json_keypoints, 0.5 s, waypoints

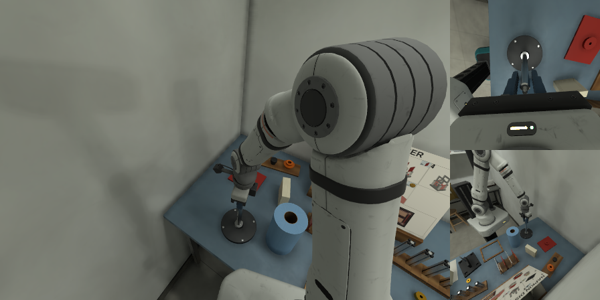R 372 230 195, 0 0 -100, 100 -2 0, 27. Base. Camera 1 174 829, 67 21 -71, 30 -95 0
{"arm": {"points": [371.3, 229.1, 315.4, 348.0, 230.1, 195.3, 395.5, 229.1, 195.5]}, "base": [0.0, 0.0, 0.000]}

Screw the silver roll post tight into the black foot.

{"arm": {"points": [371.5, 230.0, 315.0, 360.6, 208.9, 195.0, 383.2, 250.6, 195.0]}}
